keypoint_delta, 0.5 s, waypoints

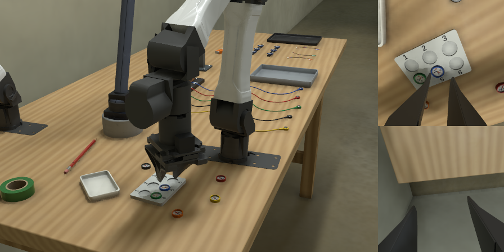R -576 342 775, 1 100 -5, 95 -3 -30, 75. L -47 428 767, 0 100 -2, 90 1 43, 29. Camera 1264, 0 39 92, 100 1 0

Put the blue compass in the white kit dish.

L494513495500500502500500503
